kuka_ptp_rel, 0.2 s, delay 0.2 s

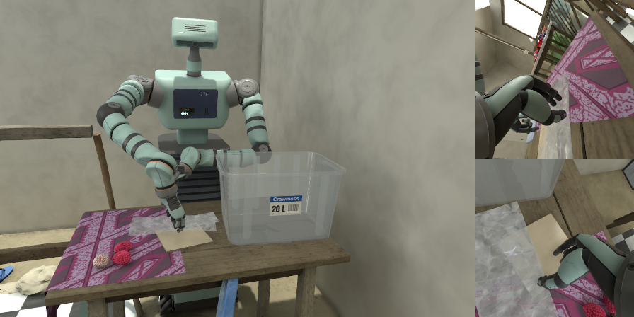R joints 85 38 -89 60 120 -71 32, 569 -134 659, -59 -11 -80, 70 43 -57, 33, tips 12 8 105, 13 71 105, 6 37 62. L joints 52 14 -78 103 11 -71 58, 390 -141 659, 40 -8 -91, -43 86 -26, 18, tips 11 -24 104, 19 -55 106, 3 -54 105. Torso joints 142. Camera 1529 -192 1109, -93 26 -24, 26 97 2

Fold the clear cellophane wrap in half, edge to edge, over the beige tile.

R: PTP_REL {A1 -2.28, A2 0.79, A3 3.24, A4 0.50, A5 -0.13, A6 1.59, A7 -9.73}
R: GRIP(42.0)
R: SET_thumb({thumb_x -0.1, thumb_y -2.0, thumb_z 0.0})
R: SET_index({index_x 0.0, index_y 2.0, index_z 0.0})
L: PTP_REL {A1 3.47, A2 0.14, A3 -3.08, A4 -1.08, A5 1.50, A6 2.16, A7 -5.00}
L: GRIP(32.6)
L: SET_thumb({thumb_x 0.6, thumb_y 3.0, thumb_z 1.1})
L: SET_index({index_x -0.5, index_y -2.7, index_z 0.6})
L: SET_middle({middle_x 0.0, middle_y -3.4, middle_z 0.2})
